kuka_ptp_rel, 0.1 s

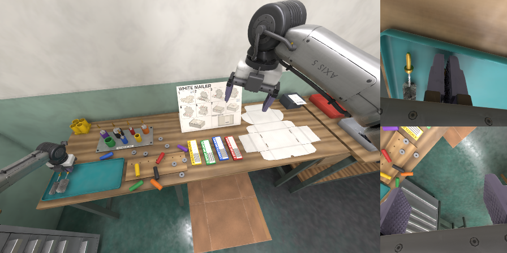R joints 110 5 -87 61 -75 103 -121, 582 19 491, 0 0 -100, 0 -100 0, 94. L joints -38 71 16 76 70 -67 -162, 237 750 30, -10 14 -98, 56 -81 -18, 4. Torso joints 395. Camera 230 32 741, 59 27 -76, 42 -91 0

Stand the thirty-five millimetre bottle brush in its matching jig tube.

L: PTP_REL {A1 -3.52, A2 -0.72, A3 5.45, A4 2.71, A5 -0.90, A6 -0.35, A7 0.47}
L: GRIP(0.3)
